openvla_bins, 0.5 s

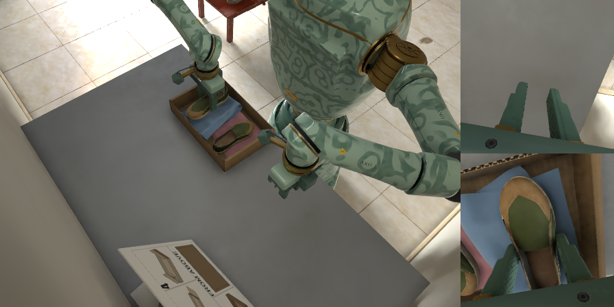R -68 -162 1120, -2 53 85, -61 -68 41, 45. L 134 80 836, -1 52 85, 80 -51 32, 25. Base. Camera 926, 2 -52 -85

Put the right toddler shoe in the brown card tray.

128 129 130 128 128 128 90 128 128 128 128 128 128 59 128 128 128
